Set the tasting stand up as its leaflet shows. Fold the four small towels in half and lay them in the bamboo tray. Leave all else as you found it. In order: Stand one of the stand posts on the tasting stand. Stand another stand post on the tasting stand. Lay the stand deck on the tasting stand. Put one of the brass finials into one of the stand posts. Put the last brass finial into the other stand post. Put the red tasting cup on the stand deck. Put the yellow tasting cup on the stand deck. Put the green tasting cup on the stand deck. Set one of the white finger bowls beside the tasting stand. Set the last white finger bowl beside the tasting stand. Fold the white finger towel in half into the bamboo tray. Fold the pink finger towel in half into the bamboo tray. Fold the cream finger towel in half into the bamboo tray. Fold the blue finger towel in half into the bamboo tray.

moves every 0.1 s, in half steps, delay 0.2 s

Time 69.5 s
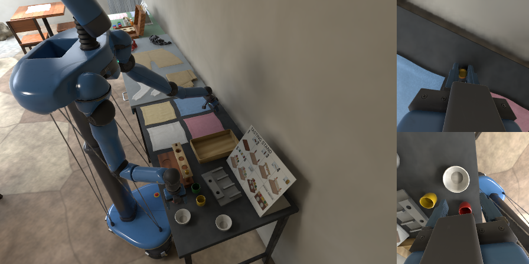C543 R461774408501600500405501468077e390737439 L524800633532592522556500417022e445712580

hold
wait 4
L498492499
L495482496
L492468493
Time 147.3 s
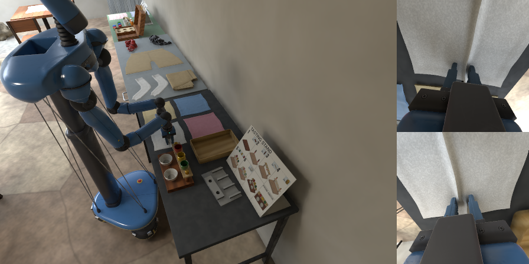C543 R437801544500600500594500534028e379743489 L422801584500600500406500466028e343746580

hold
R499506497497500501494 L502506501500500500495
hold
hold
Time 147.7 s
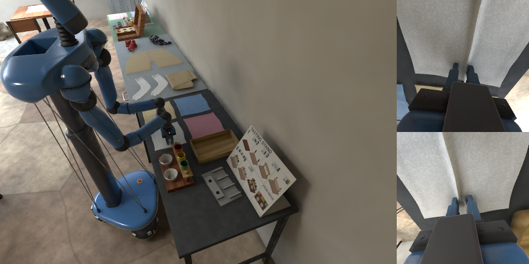C543 R437801544500600500594500534019e379743489 L422801584500600500406500466020e343746580

R501506498500500500494 L502506501500500500493
hold
R500506500500502500494 L501506503500500500494
hold
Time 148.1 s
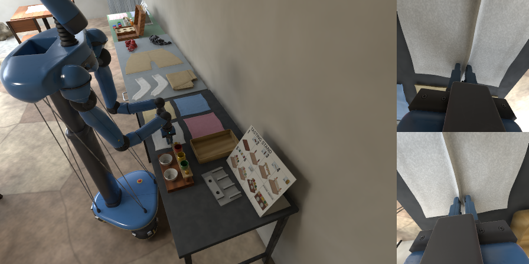C543 R437801544500600500594500535015e379743489 L422801584500600500406500466015e343746580

L502506501
R501506498499500502494 L502506501500500500495
R501506498499500502494 L501506503500500500495
L503506503
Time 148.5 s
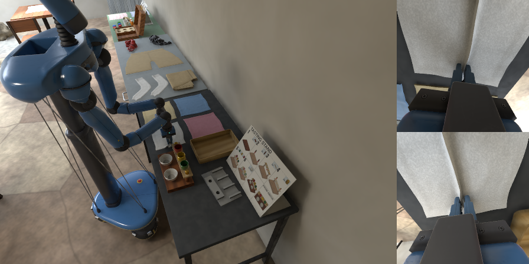C543 R437801544500600500594500534007e379743489 L422801584500600500406500466006e343746580

hold
hold
L503506503500500500500
hold
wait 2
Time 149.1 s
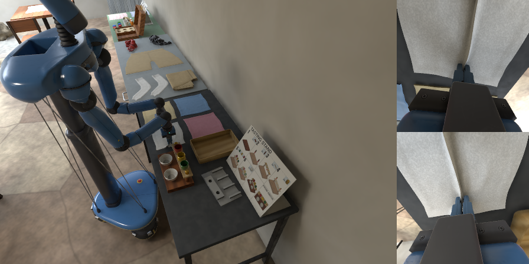C543 R437801544500600500594500534007e379743489 L422801584500600500406500466006e343746580

hold
R503504499 L503502503
R503500499 L503498503
R501492498 L503492503
R501484498 L504484501
R501480498 L502480501
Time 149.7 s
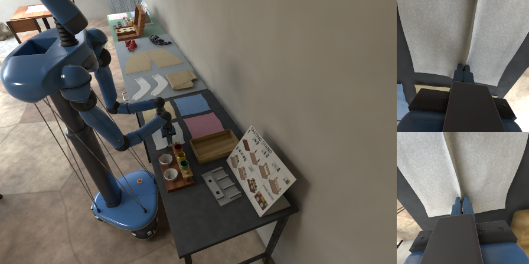C543 R437800544500600500594500534007e379743489 L422800584500600500406500466005e343746580

R501478498 L500480500
R500478500 L500478500
R500478500 L500476500
R500476500501500498500 L499478502
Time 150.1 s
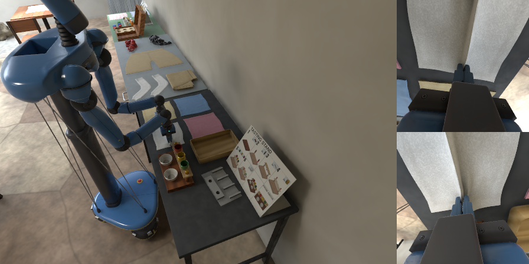C543 R437795544500600500594500534007e379743490 L423795584500600500406500466005e343746580

R502476501 L502476501501500498500
R504472501501500496500 L502472501502500494500
R506468500503500492500 L504468501503500492500
R504466499503500491500 L506466502503500492500
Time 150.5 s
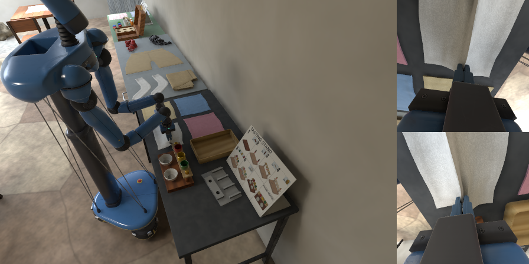C543 R438789544502600501594498534007e379743490 L423789584502600501406502466005e343746580

R504466501502500490500 L506466502503500492500
R506466502502500490500 L506466502503500491500
R508466503503500492500 L505466504503500491500
R506466502503500492500 L506464502503500491500
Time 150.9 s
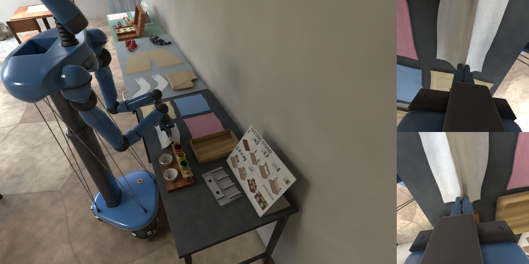C543 R439782544509600503594490534007e378744489 L424782585509600503406509466005e343746580

R506464502503500491500 L506466502505500491500
R506466500503500491500 L506468502505500493500
R506470500503500492500 L506470502503500492500
R504478501502500494500 L504476501503500492500
